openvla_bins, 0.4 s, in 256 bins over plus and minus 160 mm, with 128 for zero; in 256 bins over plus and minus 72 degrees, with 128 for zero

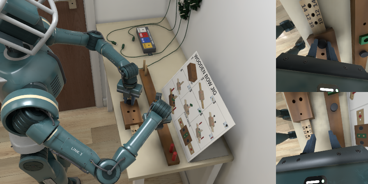R 68 143 1312, -10 37 92, 98 -14 16, 40. L -43 48 1463, -4 67 74, 94 28 -20, 25. Base. Camera 1185, 3 -67 -75

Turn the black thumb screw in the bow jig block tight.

128 128 128 128 128 128 92 128 129 129 126 184 189 0 128 128 128
